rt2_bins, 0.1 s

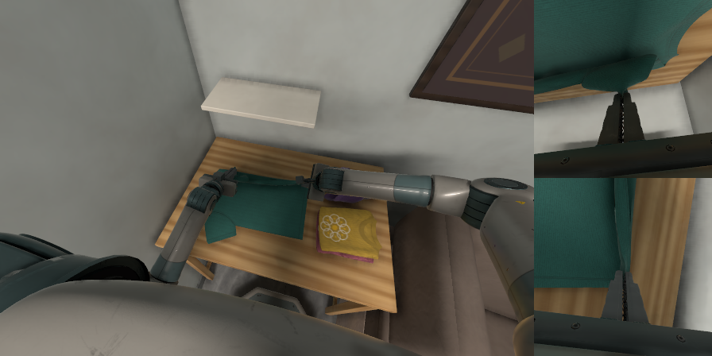R 632 -20 45, 47 26 -84, 87 0 49, 3. L 592 285 83, 86 0 -52, 0 100 0, 3. Base. Head 14 54. Camera 125 18 763, 56 14 -81, 25 -97 0

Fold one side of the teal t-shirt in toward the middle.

0 127 128 127 128 126 128 251 125 127 125 128 126 128 252 128 128 128 128 128
